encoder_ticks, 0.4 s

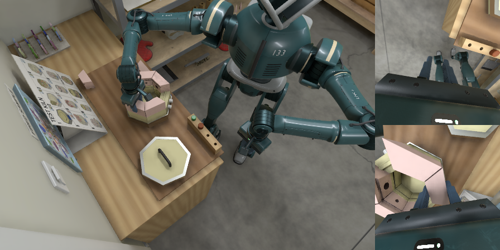R joints 74 70 -70 102 -94 96 115, 435 -376 965, 0 1 -100, 99 12 0, 39. L joints 107 36 -104 113 -79 81 -126, 400 113 992, 1 0 -100, -36 -93 0, 27. Torso joints 396. Base. Camera 831 69 1872, -41 -21 -89, -48 88 2
2892,2846,1248,3213,982,3138,3351,39,3264,2456,865,3337,1146,2970,611,27,396,0,0,2048

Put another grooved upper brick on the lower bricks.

2890,2846,1249,3209,986,3136,3347,52,3264,2456,865,3337,1146,2970,611,27,396,0,0,2048
